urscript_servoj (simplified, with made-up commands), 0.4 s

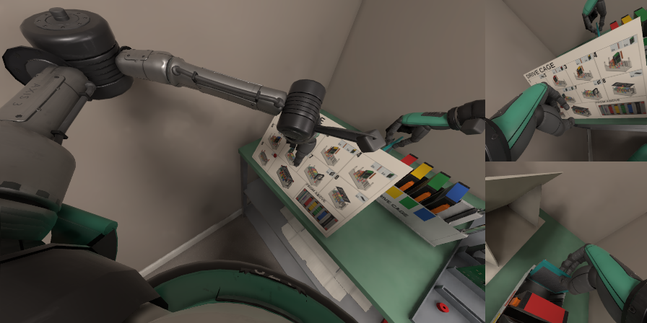R joints 57 45 -34 61 83 -74 -49, 603 -343 189, 3 3 -100, 67 74 4, 1, tips 15 38 124, 24 54 125, 6 54 125, -10 43 56, -22 42 51. L joints 102 27 -99 121 59 -75 85, 400 -40 240, 0 -1 -100, -97 26 0, 9, tips 15 -30 124, 15 -63 125, 7 -44 75, -10 -41 66, -22 -39 59. Torso joints 363. Base. Head 17 49. Camera 87 22 566, 61 19 -77, 28 -96 -1
right: servoj([0.9917, 0.7775, -0.5965, 1.0585, 1.4490, -1.2984, -0.8514])
right: rq_move(251)
right: set_thumb([0.015, 0.038, 0.124])
right: set_index([0.024, 0.054, 0.125])
right: set_middle([0.006, 0.054, 0.125])
right: set_ring([-0.010, 0.043, 0.056])
right: set_little([-0.022, 0.042, 0.051])
left: servoj([1.7781, 0.4723, -1.7314, 2.1054, 1.0210, -1.3171, 1.4892])
left: rq_move(232)
left: set_thumb([0.015, -0.030, 0.124])
left: set_index([0.015, -0.063, 0.125])
left: set_middle([0.007, -0.044, 0.075])
left: set_ring([-0.010, -0.041, 0.066])
left: set_little([-0.022, -0.039, 0.059])
set_torso([0.363])
set_base([0.000, 0.000, 0.0000])
set_head([0.2882, 0.8494])

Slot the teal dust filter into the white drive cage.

right: servoj([0.9365, 0.7570, -0.5928, 1.0271, 1.4467, -1.2416, -0.9001])
right: rq_move(255)
right: set_thumb([0.016, 0.049, 0.120])
right: set_index([0.023, 0.048, 0.123])
right: set_middle([0.005, 0.049, 0.122])
right: set_ring([-0.011, 0.043, 0.056])
right: set_little([-0.022, 0.041, 0.051])
left: set_thumb([0.015, -0.031, 0.125])
left: set_index([0.015, -0.063, 0.126])
left: set_ring([-0.010, -0.041, 0.065])
left: set_little([-0.021, -0.039, 0.059])
set_base([0.000, 0.000, 0.0001])
set_head([0.2874, 0.8468])
